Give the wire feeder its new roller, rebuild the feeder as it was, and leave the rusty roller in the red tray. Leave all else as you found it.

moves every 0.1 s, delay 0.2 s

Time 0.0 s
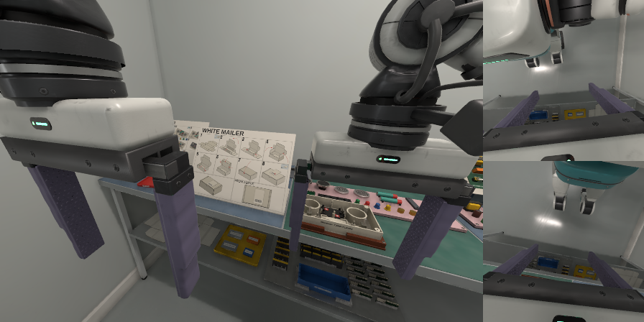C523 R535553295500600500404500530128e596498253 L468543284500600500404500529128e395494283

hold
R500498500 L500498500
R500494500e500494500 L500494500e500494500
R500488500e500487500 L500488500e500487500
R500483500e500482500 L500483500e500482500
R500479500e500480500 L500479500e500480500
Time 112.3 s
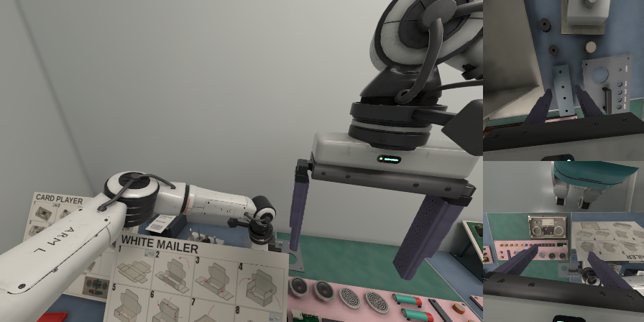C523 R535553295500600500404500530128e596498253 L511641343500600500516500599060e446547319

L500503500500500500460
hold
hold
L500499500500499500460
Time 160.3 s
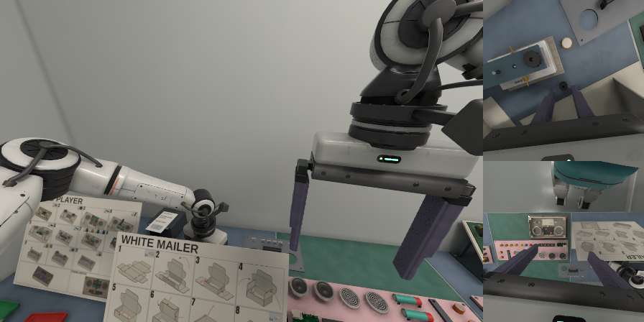C523 R535553295500600500404500530128e596498253 L471635345500600500588500452040e415527314

L500521500e496522502
L501517500e497518501
L500511501500500500460e500511501
L499505500e499505500
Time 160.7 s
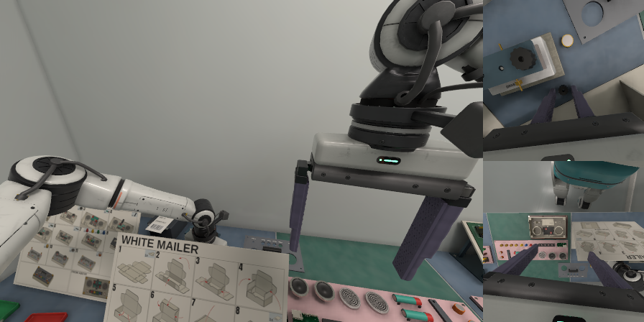C523 R535553295500600500404500530128e596498253 L471643345500600500588500452040e414537315

L500501500
hold
hold
hold
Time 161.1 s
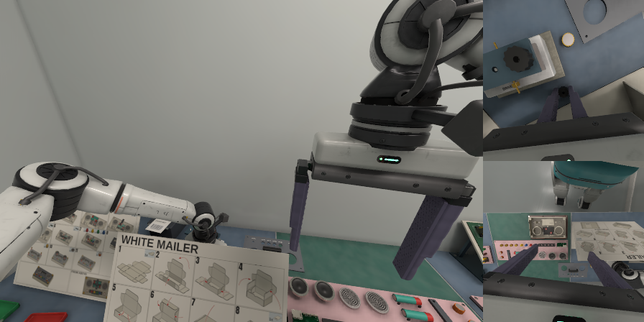C523 R535553295500600500404500530128e596498253 L471644345500600500588500452025e414538315

hold
L500490499500499500500
L500478499500496500500
L500467501500484500500
L499461501499471500500
L498459503499465500500
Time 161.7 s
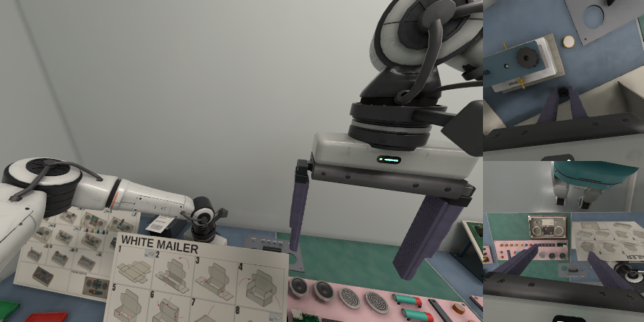C523 R535553295500600500404500530128e596498253 L471636345501600501592500462025e411533314

L497459504500465500500
L495459507500465501500
L493460510499464501500e497479493
L490463515499464500500
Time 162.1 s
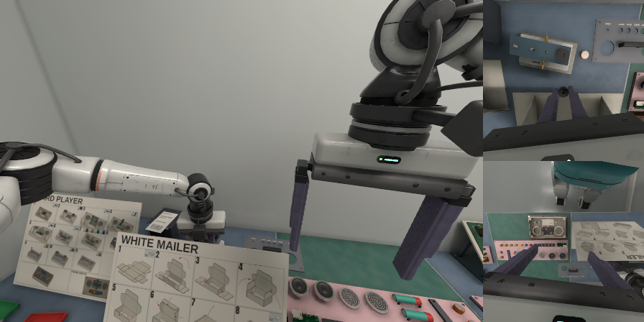C523 R535553295500600500404500530128e596498253 L469617347500600501599500515025e408525311

L486467519500464500500
L482475525500464500500
L479483530500465500500
L476491533500465501500
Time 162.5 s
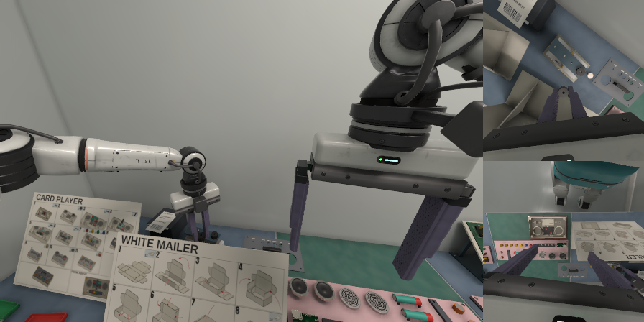C523 R535553295500600500404500530128e596498253 L463603355501600500576499565025e406519308

L475498534500465501500e505508505
L476503533500466501500e506512506
L478506530501468501500e508509506
L485509521501474500500
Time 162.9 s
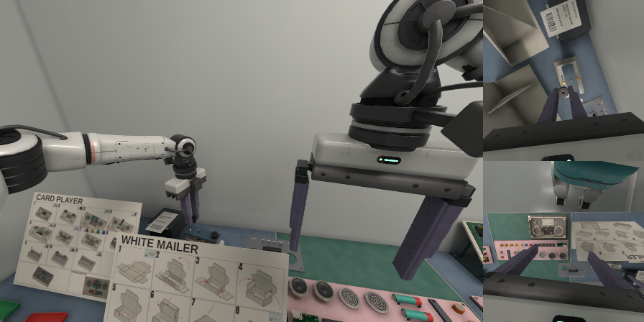C523 R535553295500600500404500530128e596498253 L452601370500600499532501595025e409522310

L493511510501483500500
L497507504501492500500
L499503501
hold
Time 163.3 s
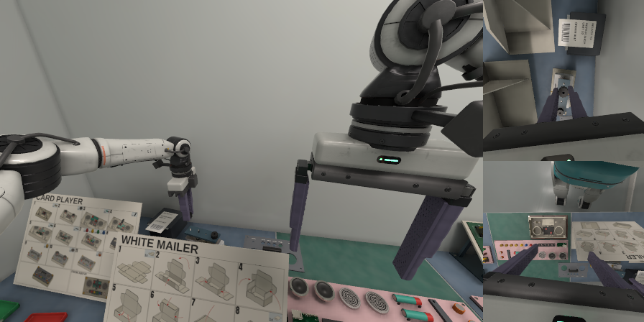C523 R535553295500600500404500530128e596498253 L448605376500600500504500600025e411525312

L500501500500500501500
hold
L500500500500500500500
hold
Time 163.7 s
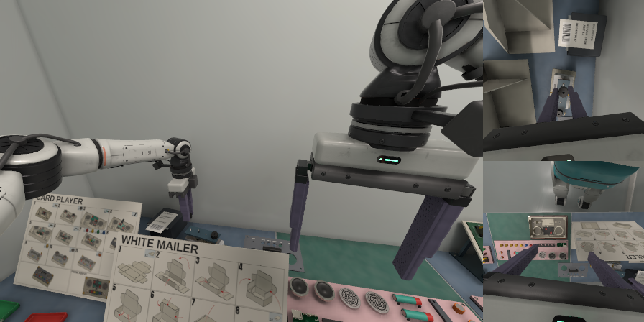C523 R535553295500600500404500530128e596498253 L448605376499600500503500600025e411525312

hold
hold
L500507500
L500514499
L500521499
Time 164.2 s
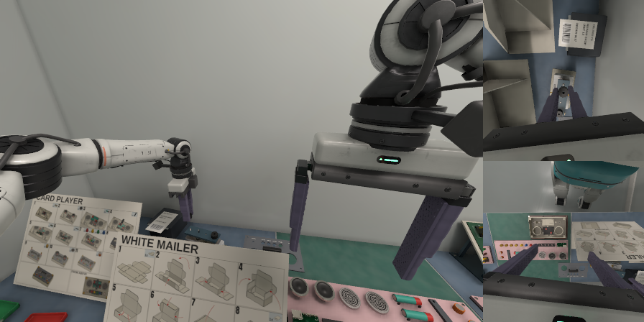C523 R535553295500600500404500530128e596498253 L448605376500600500504500600025e411525312

L500523500
L500521500
L500516500
L500511500
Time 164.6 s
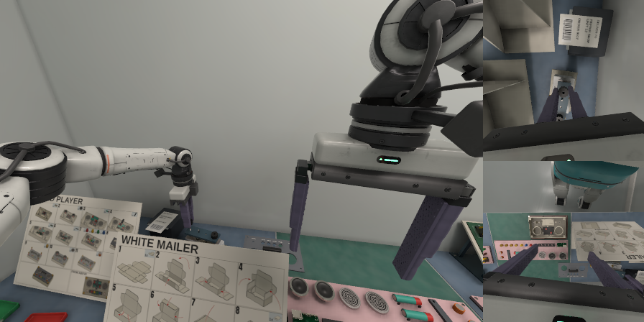C523 R535553295500600500404500530128e596498253 L448615376500600500503500600025e411529313

L500508500
L500505500
hold
hold
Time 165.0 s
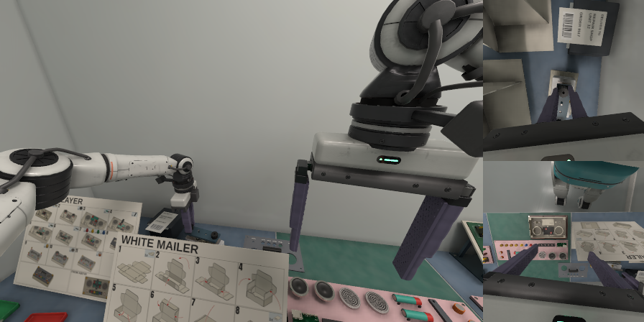C523 R535553295500600500404500530128e596498253 L448619376500600500504500600025e411531313

L500502500500523500500
L500502500500546500500
L500502500500554500500
L500502500500555500500e499502500
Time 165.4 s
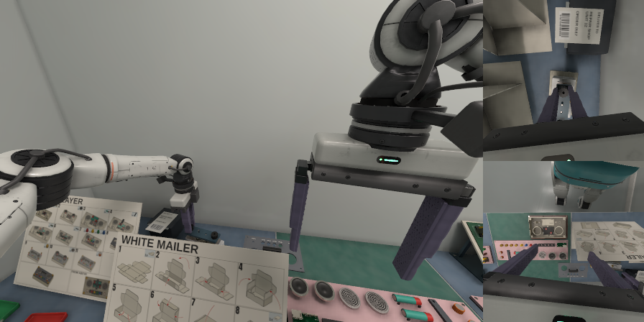C523 R535553295500600500404500530128e596498253 L448619376500600500527500596025e411532313

L500502500500555500500
L500502500500555500500
L500502500500556500500
L500502500500556500500
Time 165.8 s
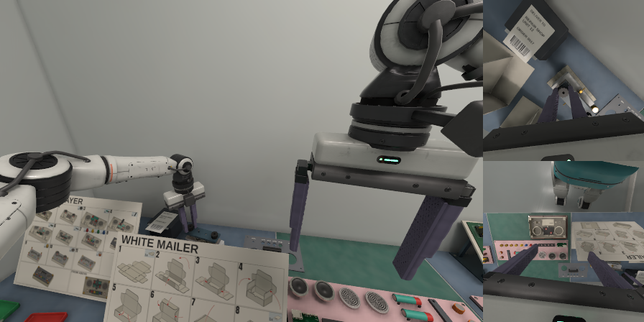C523 R535553295500600500404500530128e596498253 L448619376500600500589500546025e410533313

L499502500500555500500
L499502500500555500500
L499502500500555500500e500500500
L500502500500555500500
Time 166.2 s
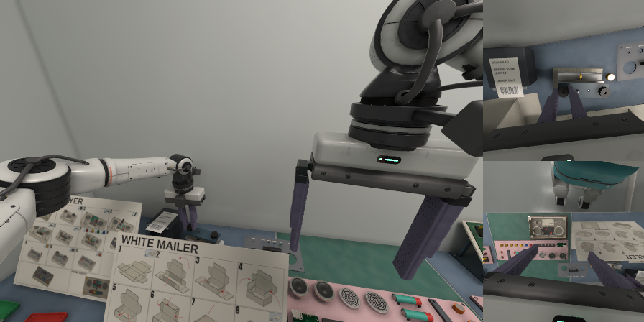C523 R535553295500600500404500530128e596498253 L448619376500600500593500464025e409535313

L500502500500555500500
L499502500500555500500
L499502500500555500500
L499502500500555500500
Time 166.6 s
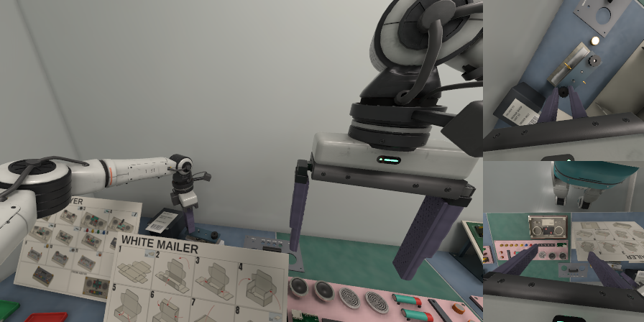C523 R535553295500600500404500530128e596498253 L448619376500600500537500407025e409536313

L499502500500555500500
L499502500500555500500
L500502500500556500500e500502500
L500502500500556500500
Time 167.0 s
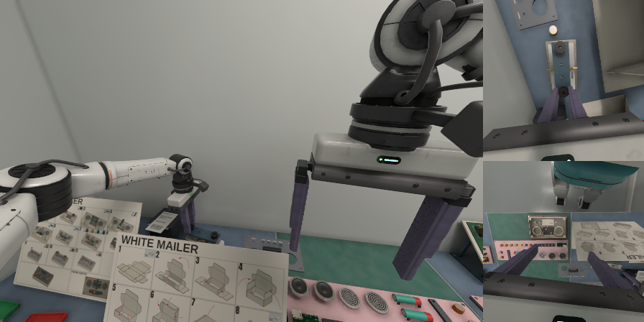C523 R535553295500600500404500530128e596498253 L448619376500600500456500410025e409538313

L500502500500555500500
L499502500500555500500
L499502500500555500500e499499499
L500502500500551500510
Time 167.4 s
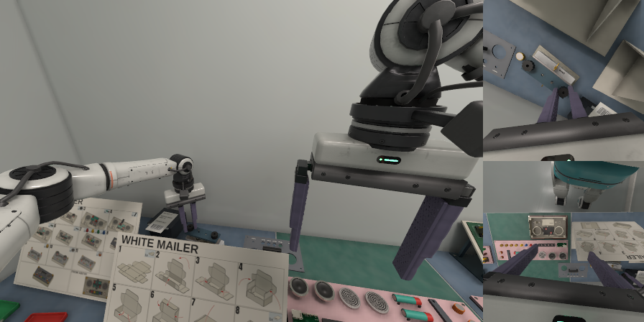C523 R535553295500600500404500530128e596498253 L448619376500600500404500472025e409539313

L500502500500532500507
L500502500500508500500
L500502500500480500500
L500501500500457500500
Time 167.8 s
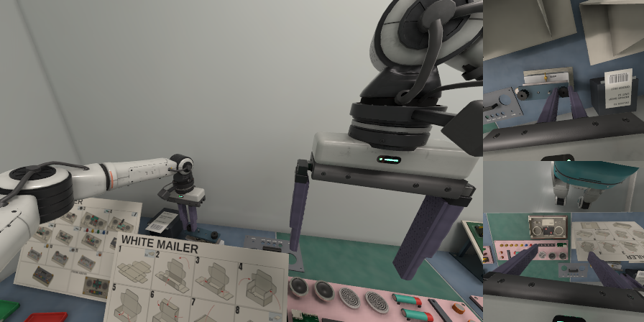C523 R535553295500600500404500530128e596498253 L448619376500600500405500530025e409538313

L500499500500448500500
L500499500500446500500
L500499500500446500500
L500499500500446500500e501495500
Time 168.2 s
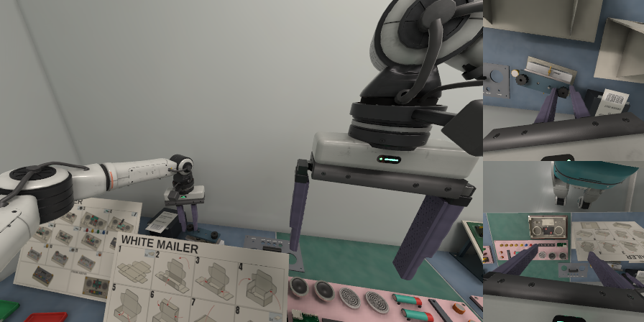C523 R535553295500600500404500530128e596498253 L448619376500600500405499468032e409538313

L501500500500446500500
L501500500501446500500
L500500500500446500500
L499500500500446500500
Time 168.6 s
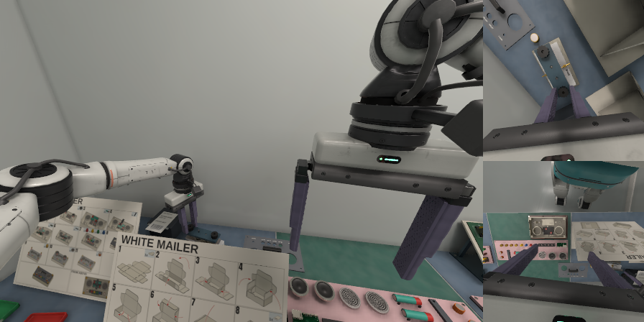C523 R535553295500600500404500530128e596498253 L448619376500600499460499408032e409537313

L500500500500446500500
L500500500500446500500e500495499
L500500500501446500500
L500500500501447500500
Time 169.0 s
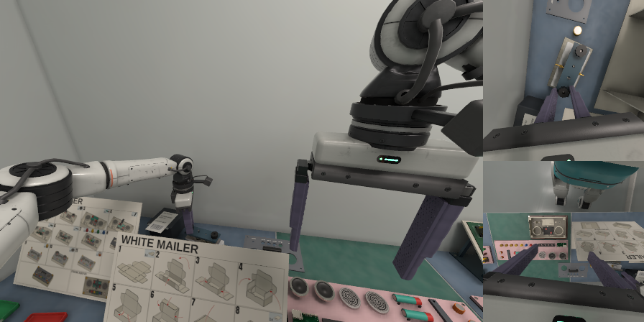C523 R535553295500600500404500529128e596497253 L448619376500600499540499408032e410536313

L500500500500446500500
L500500500500446500500
L500500500500446500500e502495500
L499500500500446500500
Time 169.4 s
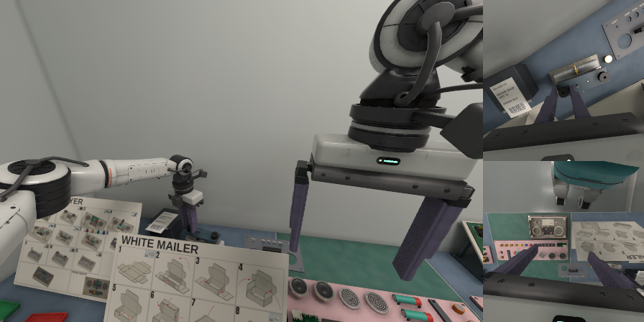C523 R535554295500600500404500530128e596498253 L448619376500600500594500467032e410535313

L500499500500446500500
L500500500500446500500
L500500500500447500500
L500500500500447500500e503493500
